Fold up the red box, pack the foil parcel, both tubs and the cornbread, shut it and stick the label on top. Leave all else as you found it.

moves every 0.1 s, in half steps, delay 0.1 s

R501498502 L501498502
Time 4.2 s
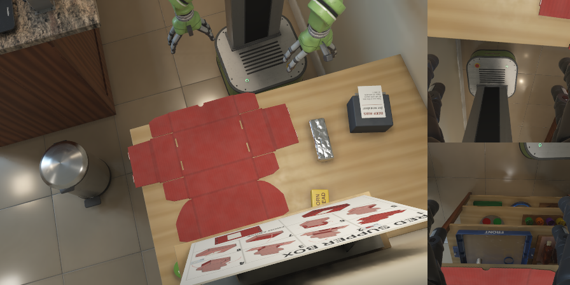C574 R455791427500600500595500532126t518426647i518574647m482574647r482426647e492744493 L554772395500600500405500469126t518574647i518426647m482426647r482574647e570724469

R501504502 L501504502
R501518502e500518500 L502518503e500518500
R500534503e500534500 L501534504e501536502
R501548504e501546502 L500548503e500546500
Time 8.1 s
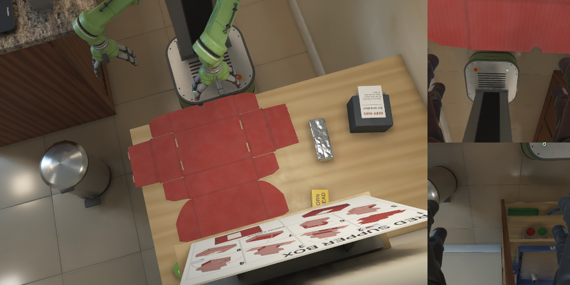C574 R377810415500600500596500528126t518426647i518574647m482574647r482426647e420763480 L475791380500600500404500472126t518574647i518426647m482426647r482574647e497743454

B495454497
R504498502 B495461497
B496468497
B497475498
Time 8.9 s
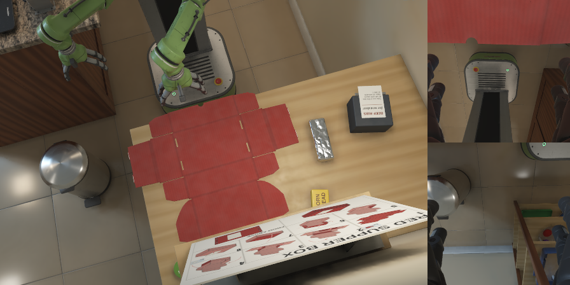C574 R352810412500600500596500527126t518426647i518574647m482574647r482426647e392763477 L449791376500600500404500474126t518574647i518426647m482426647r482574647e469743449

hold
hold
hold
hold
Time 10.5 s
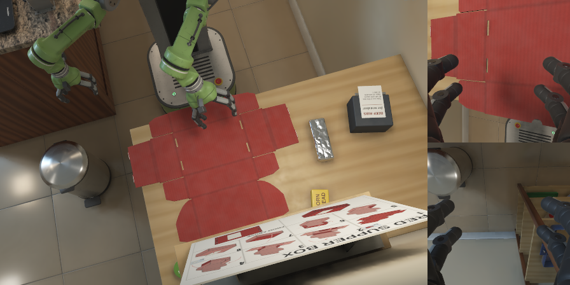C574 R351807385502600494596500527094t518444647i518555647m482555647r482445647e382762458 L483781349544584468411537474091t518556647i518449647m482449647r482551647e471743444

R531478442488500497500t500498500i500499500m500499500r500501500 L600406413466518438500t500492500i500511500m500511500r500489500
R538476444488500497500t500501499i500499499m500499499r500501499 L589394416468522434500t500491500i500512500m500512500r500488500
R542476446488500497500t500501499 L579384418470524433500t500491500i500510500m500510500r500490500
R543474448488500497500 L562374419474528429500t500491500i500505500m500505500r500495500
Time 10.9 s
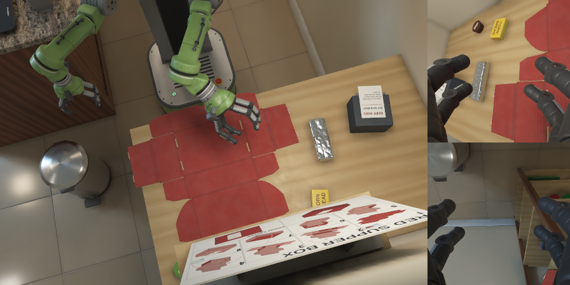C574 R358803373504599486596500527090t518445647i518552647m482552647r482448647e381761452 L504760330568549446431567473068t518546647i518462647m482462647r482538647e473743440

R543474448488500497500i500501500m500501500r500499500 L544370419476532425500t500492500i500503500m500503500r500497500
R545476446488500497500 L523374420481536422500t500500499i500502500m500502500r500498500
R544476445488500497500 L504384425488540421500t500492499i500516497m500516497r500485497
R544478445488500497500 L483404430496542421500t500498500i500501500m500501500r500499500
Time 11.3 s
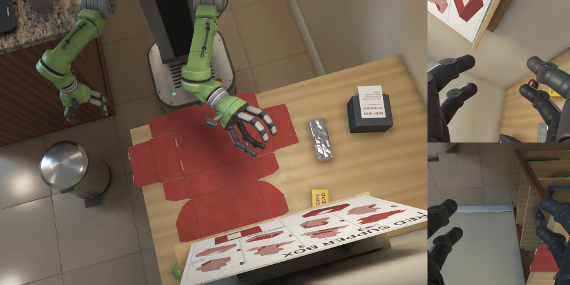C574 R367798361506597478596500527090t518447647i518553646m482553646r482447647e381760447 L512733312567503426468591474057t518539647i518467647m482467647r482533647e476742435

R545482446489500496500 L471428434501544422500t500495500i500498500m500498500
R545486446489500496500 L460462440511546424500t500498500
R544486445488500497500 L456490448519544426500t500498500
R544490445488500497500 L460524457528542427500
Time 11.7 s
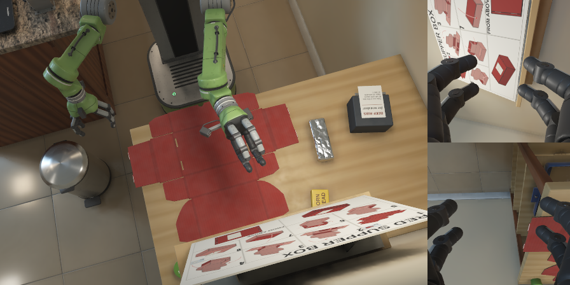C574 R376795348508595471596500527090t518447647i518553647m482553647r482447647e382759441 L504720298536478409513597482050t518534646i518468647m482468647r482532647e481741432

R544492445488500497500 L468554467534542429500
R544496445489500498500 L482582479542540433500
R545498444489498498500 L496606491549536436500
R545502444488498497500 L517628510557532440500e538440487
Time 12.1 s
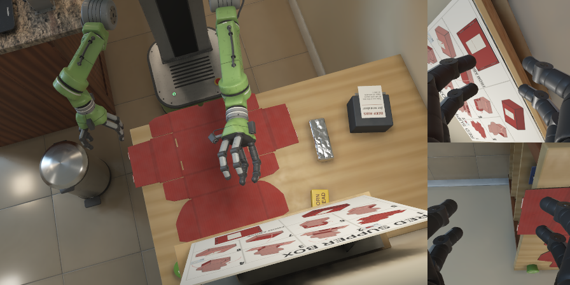C574 R385794336510593464596500527090t518447647i518553647m482553647r482447647e384758434 L497733290502495400556583497050t518533646i518467647m482467647r482533647e487735430

R545504444489500496500e512500466 L538642527562528443500e538460487
R545504444490500497500e514500462 L558644544563522448500
R545504444489500498500 L572636556561516454500
R545502444488500497500 L582622569560512460500
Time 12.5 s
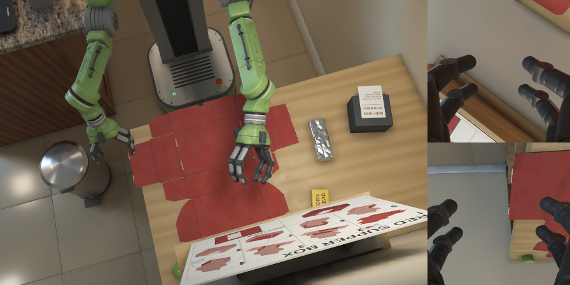C574 R395795323512590457596500527090t518447647i518553647m482553647r482447647e386757426 L506763296490538408584552513050t518533646i518467647m482467647r482533647e494726429

R544504445488500497500 L588614581560508463500
R544504445489500498500 L593598590559504466500
R544504445490500497500 L594586595556502468500
R545504444490500497500 L586566588548500474500
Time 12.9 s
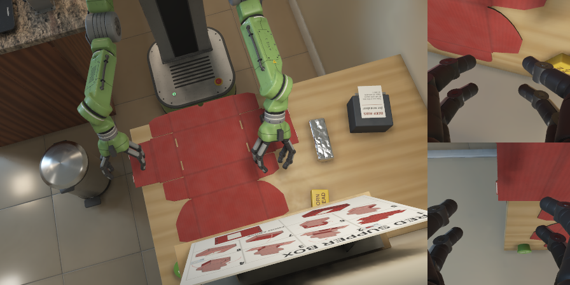C574 R404796311513586451596501527090t518447647i518553647m482553647r482447647e389755419 L525788314501574433595521524050t518533646i518467647m482467647r482533647e501723428

R544504442488500497500 L569548576540500480500
R542504443488500497500 L545528554528500487500
R539504448490500497500 L524514532516498491500
R524500469 L509504516506498495500
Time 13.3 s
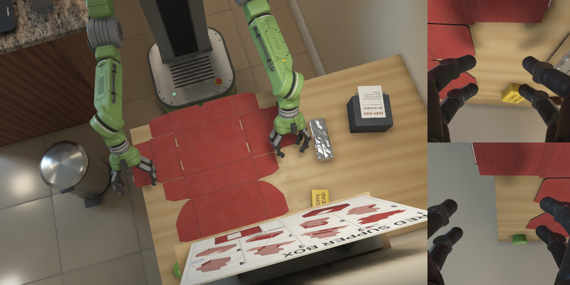C574 R414797298515582445596500527090t518447647i518553647m482553647r482447647e393750411 L538798328511587453596502526050t518533646i518467647m482467647r482533647e505723428

R508500491 Le498552501
R500498503497502500500 Le498552501
L497496502500500500500
hold
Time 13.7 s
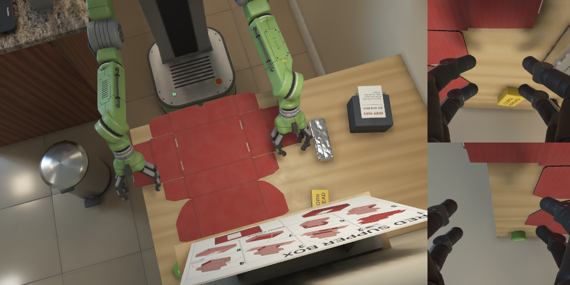C574 R416797295515581443596500527090t518447647i518553647m482553647r482447647e395748408 L539798329513588454596500527050t518533646i518467647m482467647r482533647e505723428

hold
hold
hold
L498496504
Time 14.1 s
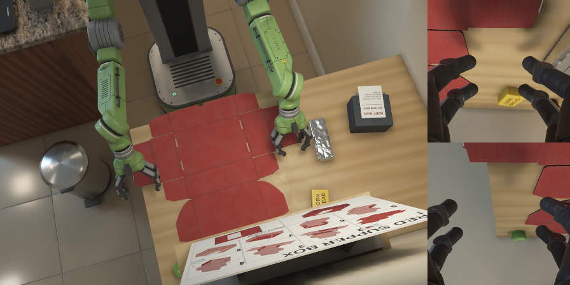C574 R416797295515581443596501527090t518447647i518553647m482553647r482447647e395748408 L539798329513588455596500527050t518533646i518467647m482467647r482533647e505723428

R498498504 L498496507
L498496507
hold
hold
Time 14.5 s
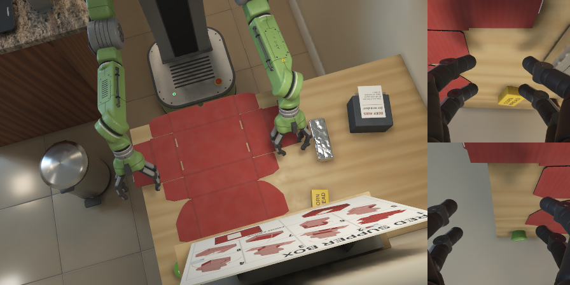C574 R416797295515581443596501527090t518447647i518553647m482553647r482447647e395748408 L539798329513588455596500527050t518533646i518467647m482467647r482533647e505723428

R500498503
R496516495e502494496 L502516496493500498500e500528503
R492548483 L505550486479502496500
R491564482 L503568488475502494500
R497554492 L500554493
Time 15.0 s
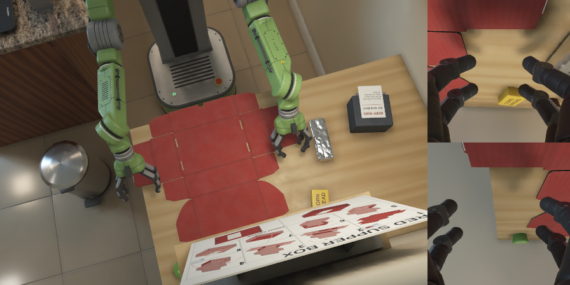C574 R415802294515581443596501527090t518447647i518553647m482553647r482447647e395747406 L539802327513585449596500526050t518533646i518467647m482467647r482533647e505729430

R501536514503502500500e502496493 L490532510496500498500e491546512
R504514539508500501500e505512516 L477512530506500501500
R503508560516500505500e504522525 L471510554515500504500
R493508568523500508500 L474510565524500505500
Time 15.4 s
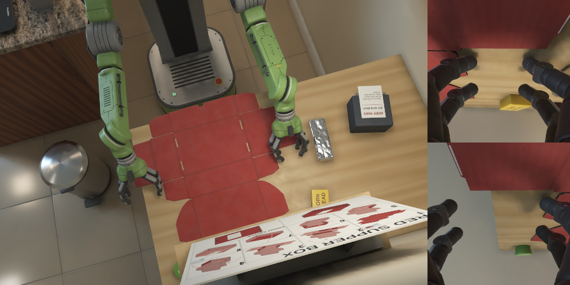C574 R415809295515582445597500526090t518447647i518553646m482553647r482447647e395747406 L538809328515582445596500526049t518533646i518468646m482467647r482533647e503738433

R488510567527500510500 L479512566528500507500i500497501
R484510565529498508500i500502500 L481512564530500507500e497506510
R485512566530498510500e500500503 L480512567532500509500i500495501e497508510
R483512568530500510500i500503500 L482512569532502509500
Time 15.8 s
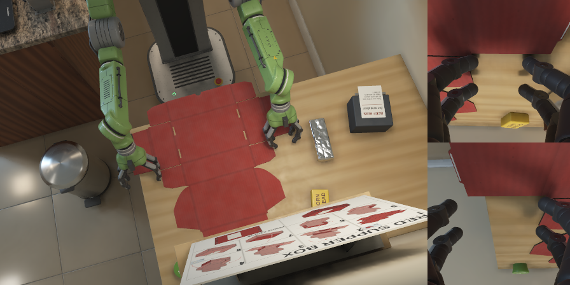C574 R413810308511591460597500526088t518447647i518551646m482553647r482447647e394750410 L533810340511591459596500527048t518533646i518470646m482467647r482533647e501738437

R486510558526500508500 L484512559525502506500i500494502
R490510540518498507500 L490510540518500504500
R496496521511498504500i500502501 L497498520511498504500i500495502
R502476509511500504500 L507476502510498507500
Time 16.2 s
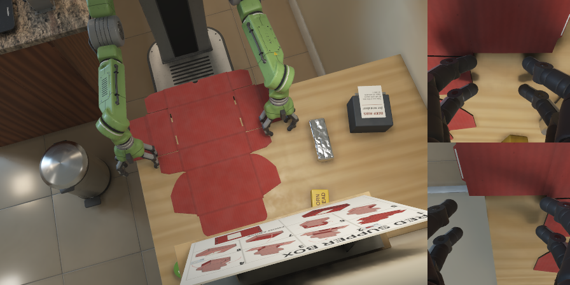C574 R410811318507597475597500526090t518447647i518553646m482553647r482447647e394749411 L530810351506596474596501526049t518533646i518468646m482467647r482533647e500737439

R521466522511500504500 L510462493503494518500i500496501e524480475
R551474552511500504500i500499500 L505460486496488531500i500501499
R574492585512500503500i500498500 L498474491488484541500i500503499e537492490
R581494594512500503500 L499474488486482545500e540496493
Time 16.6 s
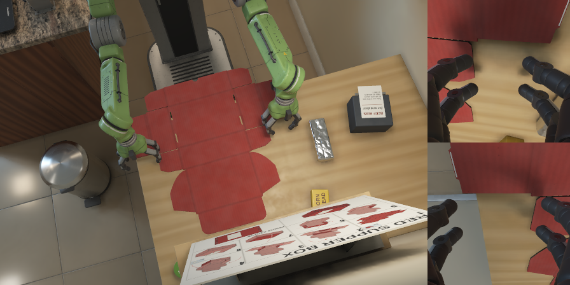C574 R415807324505598482597500526092t518447647i518555647m482553647r482447647e397748411 L531806350495597477594512531054t518533646i518464648m482467647r482533647e505734436

R582498596512500503500 L497480490488480547500
R582502593512500503500 L496480488488480547500
R581502592514500502500 L494482485485480546500e537500500
R581502592514498502500e530494533 L492482486485480546500e534510502
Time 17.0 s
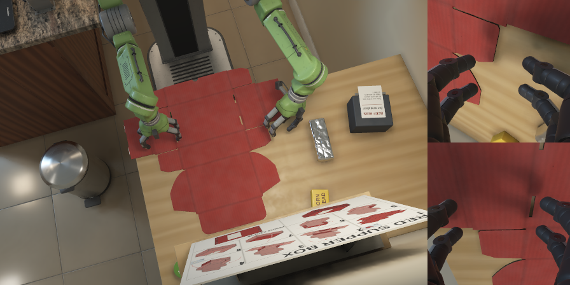C574 R431806343502599490597501526090t518447647i518553647m482553647r482447647e403752422 L530801346468588465580544541051t518533646i518466647m482467647r482533647e513732435

R577502590512498503500 L492482489485480546500
R568508584511500502500 L494480489486480545500e530504500
R552518569508500501500 L494486492489486536500e522508499
R528524541e510502513 L495490496493494518500e512506499
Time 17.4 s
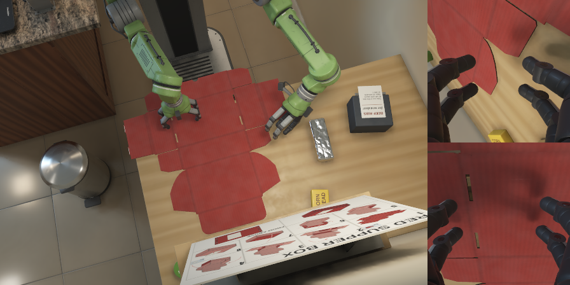C574 R447807361500600498596501526090t518447647i518553647m482553647r482447647e408752429 L528797343448570451554571545051t518533646i518467647m482467647r482533647e519734436

R510528517e505500504 Le504502499
R500530507e502504499 L496498501500500500500
R495524504e500508497
Re500506497
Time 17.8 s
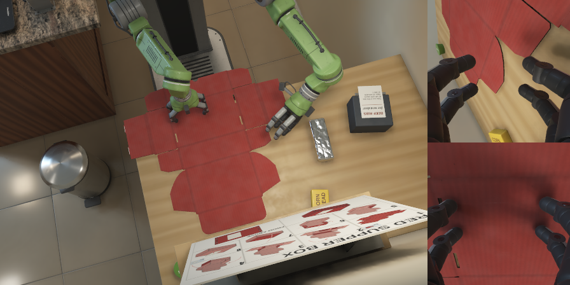C574 R452811367500600499596500527090t518447647i518553646m482552646r482447646e409752432 L528796342444564448547577544051t518533646i518467647m482467647r482533647e520735436

hold
hold
hold
hold
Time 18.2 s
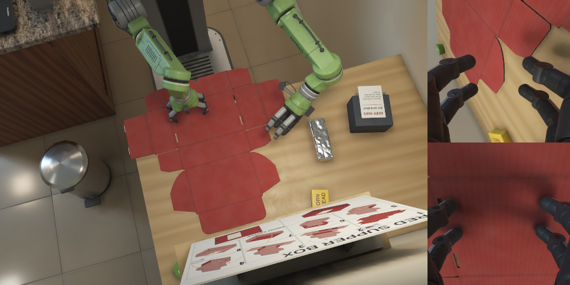C574 R452811367501600499596500527090t518447647i518553646m482553646r482447646e409752431 L528796342444564448547577544051t518533646i518467647m482467647r482533647e520735436

hold
Rr500500501 L496502498
hold
hold
hold
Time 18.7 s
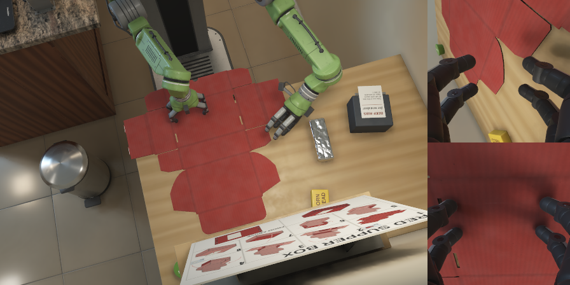C574 R452811367501600499596500527090t518447647i518553646m482553646r482447646e409752431 L527796342444564448547577544051t518533646i518467647m482467647r482533647e520735436

R495522506493502500500m500501500 L500510497
R495520506485502496500r500501501 L502522496
R495520506479500496500i500501501r500501501 L503526498
R495522506479500496500r500501501 L503526498
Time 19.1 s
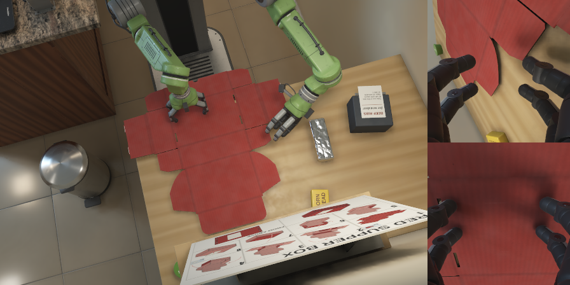C574 R452811367503600492596500527090t518447646i518553646m482553646r482447646e407754434 L528799341444564448547577544051t518533646i518467647m482467647r482533647e521735435

R495522506479502496500r500501501 L503526498
R494522505480502497500r500501501 L499524496
R495522504486500498500i500501502r500501502 L481516492
L462506486
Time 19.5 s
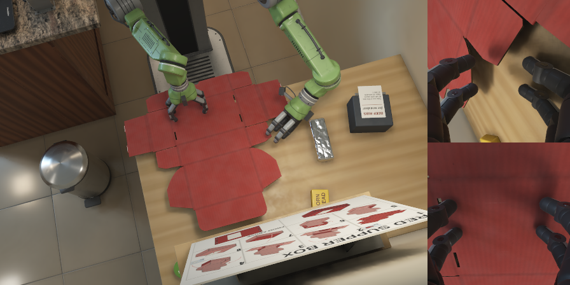C574 R452811367506597477596500527090t518447646i518553646m482553646r482446646e403759442 L528804341444564448547577544051t518533646i518467647m482467647r482533647e523733432

R494522499501502502500 L451496484e464530512
R496522498505502504500r500502501 L449486486e464534515
R496522498512502506500i500502501e512500479 L453470488e466528518
R498522497518502507500e511508484 L455454486e468516517
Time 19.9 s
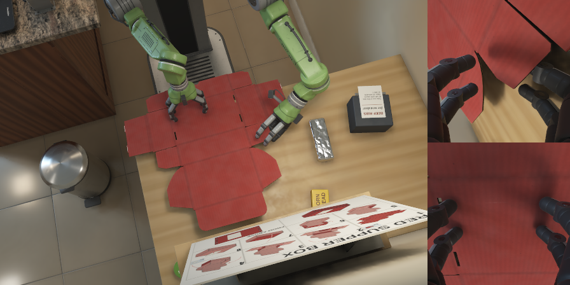C574 R452811367506597478596500527089t518447647i518552647m482553646r482447647e403759443 L518802339444564448547576544051t518533647i518467647m482467647r482533647e517738434

R498522497522502506500e510510483 L451452484e468510511
R496522498522502506500r500502500 L441462484t500499500e468508507
R496522498523502508500 L432478483
R496522501522500506500 L431492482t500497500
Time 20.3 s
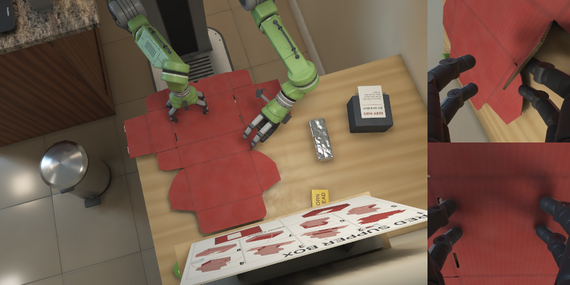C574 R452811367502600492596500527089t518447647i518552647m482553646r482446647e407758436 L508793335444565448547576544052t518535647i518467647m482467647r482533647e510741436

R494522502m500499500 L432512483
Ri500502501 L438526484
Re501492502 L446544488
L456550488
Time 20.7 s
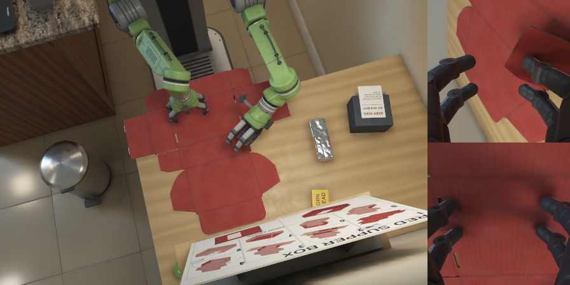C574 R452811366501600499596499527090t518447647i518553647m482553646r482447646e409754431 L495797332444564448547577544050t518532647i518467647m482467647r482533647e503743436

L472542493
L490518497
Ri500501500 L522468506
L551422514
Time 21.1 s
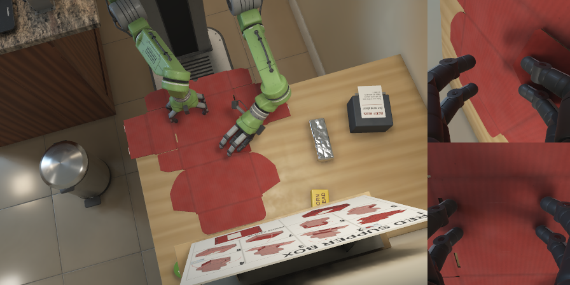C574 R452811366501600499596499527091t518447647i518554647m482553646r482448646e409753431 L490803331444564448547577544049t518531647i518467647m482467647r482533647e501744434

L566406525t500501500
L572418539
Ri500500501 L575452564t500501500
R496520505r500500501 L575484586500504500500t500501500
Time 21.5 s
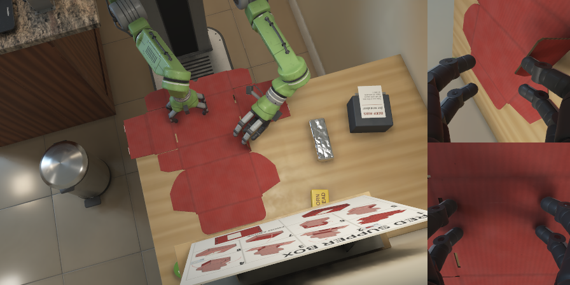C574 R452811366501600499596500527091t518447647i518554646m482553646r482447646e409754431 L504786337444564447547577544050t518532647i518467647m482467647r482533647e505743439

L558508604501512502500
Ri500500501m500501500 L536516611501520502500
Ri500500501 L512524616500528500500
Rr500501502 L497530620500536500500
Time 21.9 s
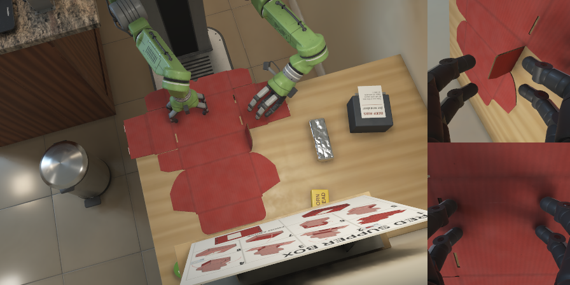C574 R452811366501600499596500527090t518447647i518553646m482553646r482447646e409753431 L514787359440564452550577539051t518533647i518467647m482467647r482533647e508747451

L488534621503540500500
L488534621503540500500
L488534621501540502500
Rr500501501 L487534620501540502500
